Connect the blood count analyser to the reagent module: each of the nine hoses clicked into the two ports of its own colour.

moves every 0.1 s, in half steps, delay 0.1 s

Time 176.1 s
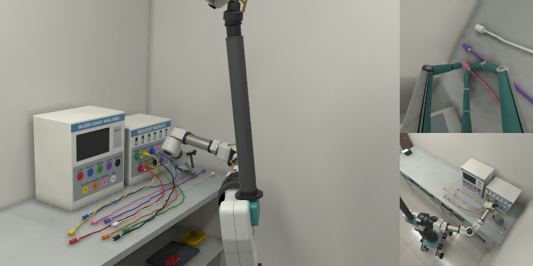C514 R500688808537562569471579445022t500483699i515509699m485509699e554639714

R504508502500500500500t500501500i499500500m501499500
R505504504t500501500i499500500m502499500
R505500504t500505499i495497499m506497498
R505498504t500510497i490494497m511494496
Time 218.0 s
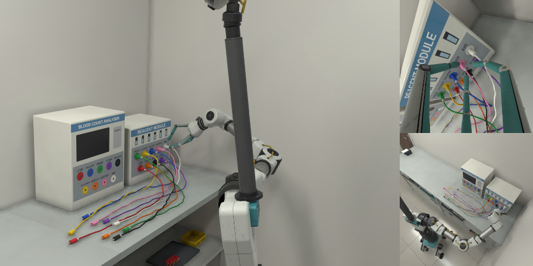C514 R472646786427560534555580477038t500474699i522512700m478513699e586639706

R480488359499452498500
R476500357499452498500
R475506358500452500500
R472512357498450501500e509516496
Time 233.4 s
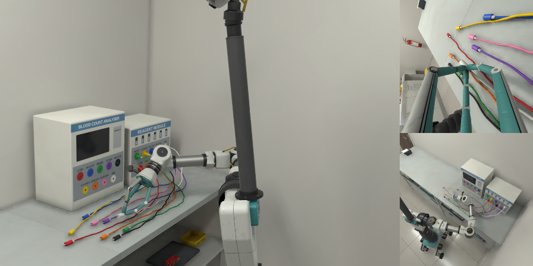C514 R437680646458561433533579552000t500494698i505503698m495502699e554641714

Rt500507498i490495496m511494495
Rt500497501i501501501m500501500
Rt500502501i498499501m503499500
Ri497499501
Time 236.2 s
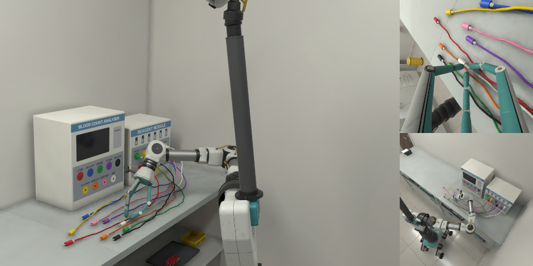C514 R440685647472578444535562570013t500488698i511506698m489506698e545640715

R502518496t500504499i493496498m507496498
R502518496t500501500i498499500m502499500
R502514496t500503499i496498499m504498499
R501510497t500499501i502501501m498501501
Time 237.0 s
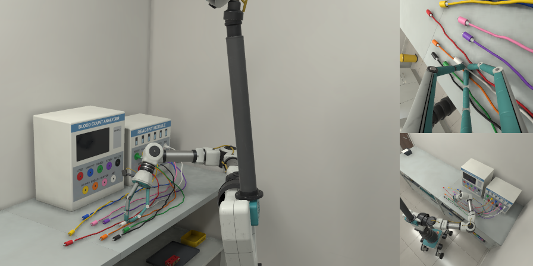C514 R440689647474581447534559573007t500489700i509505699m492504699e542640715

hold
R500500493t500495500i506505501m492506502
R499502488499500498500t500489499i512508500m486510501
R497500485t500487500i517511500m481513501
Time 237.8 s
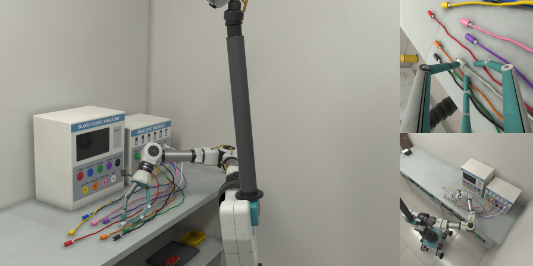C514 R439688645475581447535559573040t500475700i525514698m477513698e540640715

R499502488
R500496493495500503500i504503502m492506503
R504488499487500506500i502502502m493505503
R509482511476500511500i500501502m495504502
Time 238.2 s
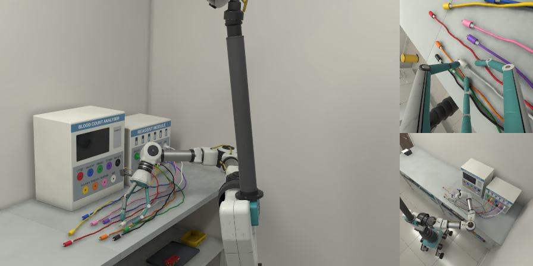C514 R439687644474580445534561572047t500475700i528517700m472517700e540640715

R514478522467500515500i498500501
R514480529466502518500i495496500m503498500
R513488527470502516500i495496499m507494499
R508494519479502512500i496497499m507494499
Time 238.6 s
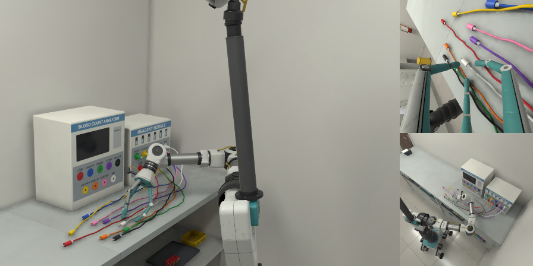C514 R440684647469568434530573561046t500475700i525515701m471518701e548641715

R507498510487500506500m505496499
hold
hold
hold
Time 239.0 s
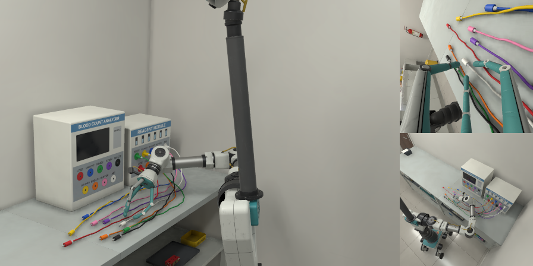C514 R441683649466562429527579556038t500475700i523513700m478513700e554641714

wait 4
R491506479t500505500i495497500m505497500
R484516462i490494500
R483524461t500505500i495497500m505497500
R488524472t500505500i496497500m505497500
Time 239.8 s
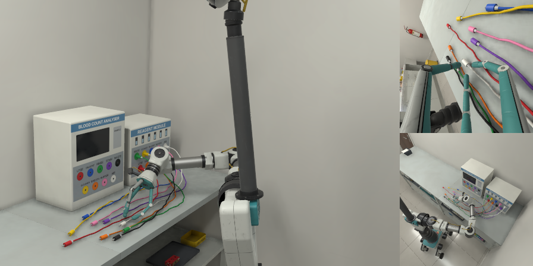C514 R439685646466562429527579556026t500480700i516509700m482510700e551642715

R496520486t500501499i498499499m502499499
R499516491t500505498i492495497m507496497
R499510491t500502500i499500500m502499500
R499504491t500502500i497499499m503498499
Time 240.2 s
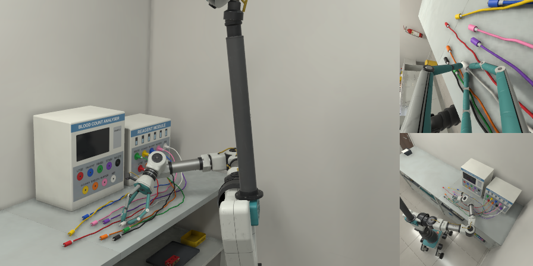C514 R438688643466562429527579556014t500485698i510506698m488506698e550642715

R498500489t500505499i493496498m507496498
Rt500500501i502501501m499501501
Rm497502502
R502498499i505504502m496503502
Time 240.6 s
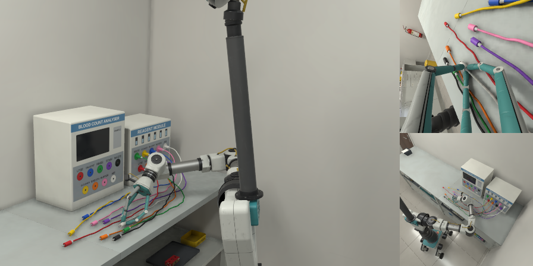C514 R437689642466562429527579556012t500486699i510506699m489506699e549642715

hold
R503500501i503502501
Rm498503501
Ri503503501
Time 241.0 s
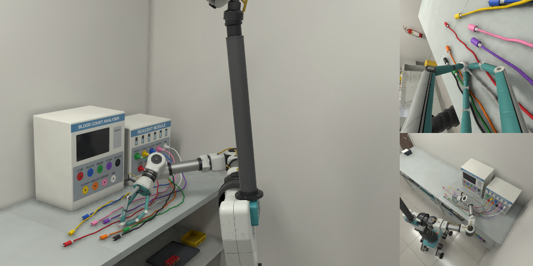C514 R437689642466562429527579556015t500485700i512506699m488506699e549642715

Rm498504501
Ri503504501
Rm497504501
Rt500506500i496499500m504499500
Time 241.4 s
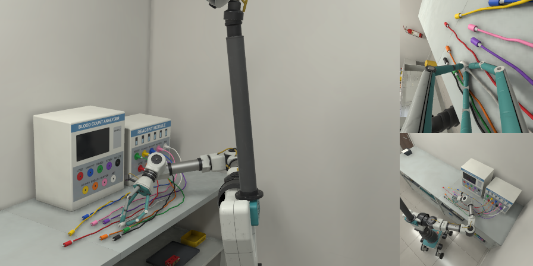C514 R438689642466562429527579555016t500485700i513506699m487506700e549642715

R502502499
R502504499t500506500i495499500m505498500
Rt500500499i496498500m505498500
Ri500501500m505498500
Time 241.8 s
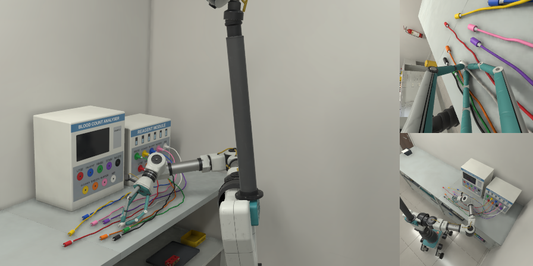C514 R438689643466562429527579555009t500487701i510505700m492504700e549642715

Rt500508498i495498498m504498498
Rt500513496i490497496m509496496
Ri489495496m510495495
Ri490495496m509496496
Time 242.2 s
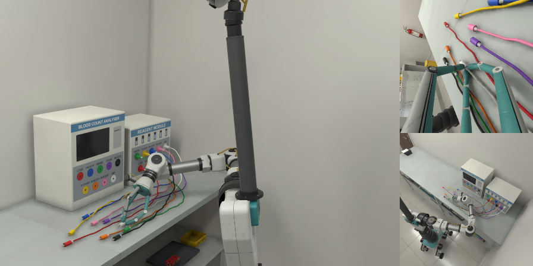C514 R438689643466561429527579555007t500489700i509504699m493503699e549642715

R502500496t500511497i489495496m510495496
R502496496t500512496i487494495m511494495
R502492496t500513495i486493494m513493494
R502482499
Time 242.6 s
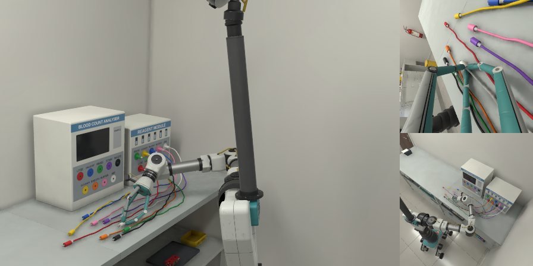C514 R438689642466562429527579555005t500491699i509505699m493503699e549642715

R504466502
R506454506
R507450510t500506499i488494495m511495496
R507458507t500504500i490495497m509497497
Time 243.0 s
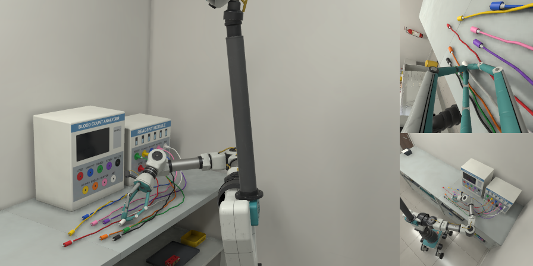C514 R438684643466562429527579556002t500495697i509505699m493502699e550642715

R505472504i490495496
hold
Rt500504499i489494496m510496497
hold
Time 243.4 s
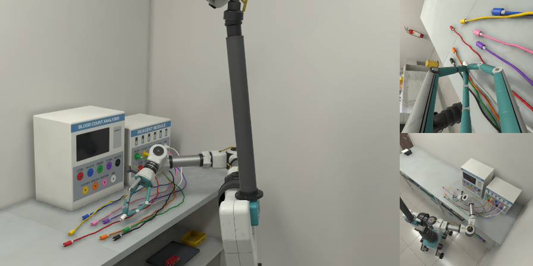C514 R439680644466562429527579556002t500496698i509505700m493502699e551641715

Rm510496496
R502496499
R509492503499506503500
R517486511501516504500
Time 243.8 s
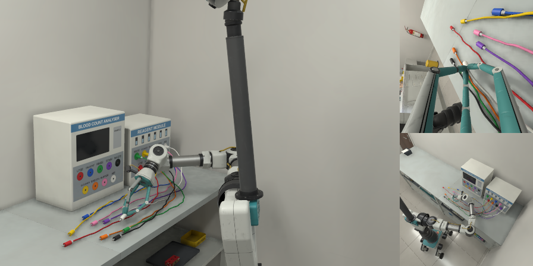C514 R439680644466562429527579556002t500496698i509504700m493502699e551641715

R526478524501528509500
R528472539501538512500e602496487
R525472548502544513500
R520472554500548514500
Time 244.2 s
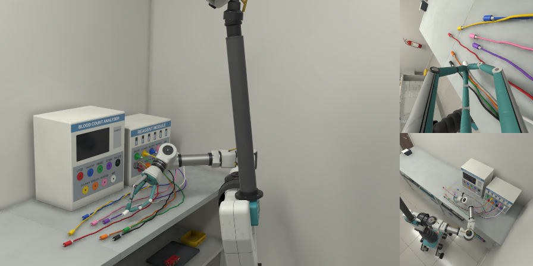C514 R441677650453560436531580551002t500496698i509504700m493502699e561640713

R515476555499548513500
R512476557499548513500
R507478558501548512500
R505480557502548513500
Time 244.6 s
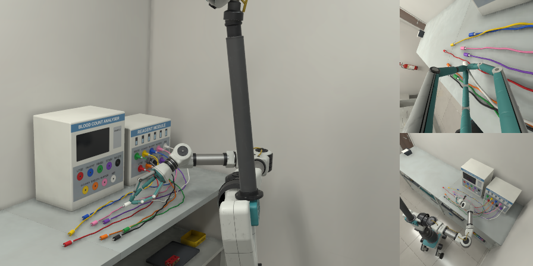C514 R442673661431555453539583540001t500496698i509504700m493502699e580639708

R502482557502548513500e562490473
R502484557502548513500e553486474
R499486556502548513500
R497488557502548513500
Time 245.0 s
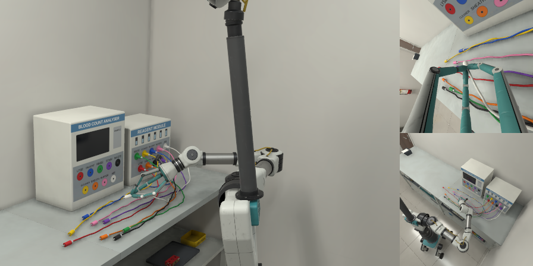C514 R441670671419551472542585531001t500496698i509504700m493502699e588637705

R496490555501548512500t500506498i488494495m511496496
R493490555501548512500e511464491
R492492553501548512500t500507497i487493494m512495495
R488494554502548513500t500508497i485492494m514494494
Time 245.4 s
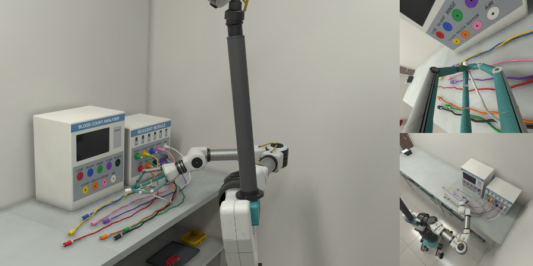C514 R440669684410544498543588519001t500496698i509505700m493502699e592630702

R487496557500548514500
R484498559500550514500
R482502560500550514500
R477504559502550513500
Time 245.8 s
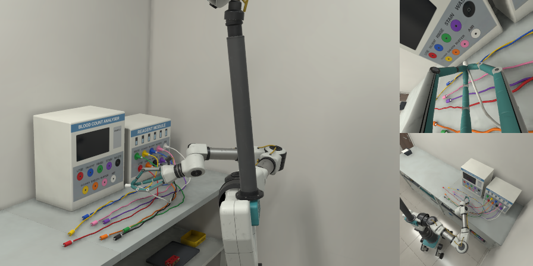C514 R437669695410538522540591508001t500496698i509505700m493502699e588636705

R471508558502548513500
R464510558502544513500
R459512554501532509500
R457512548
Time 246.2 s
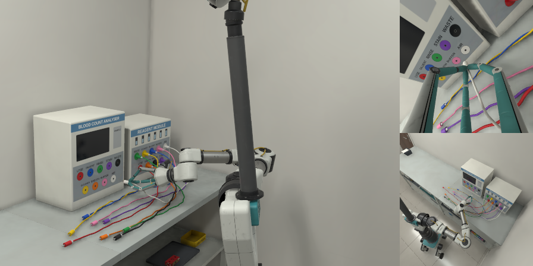C514 R433671705415532541535594500001t500496698i509505700m493502699e579638709

R466508535t500505498i489494495m510496496
R477504520
R488500508
R496498501
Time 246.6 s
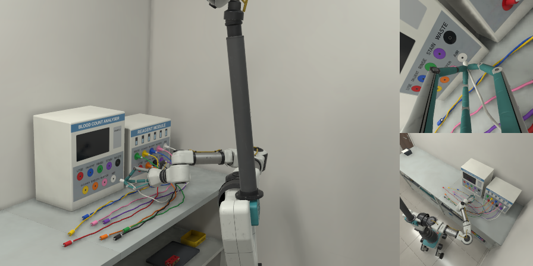C514 R428672711417531546534594498001t500496698i509505700m493501699e571639711

hold
Ri489494496
hold
hold
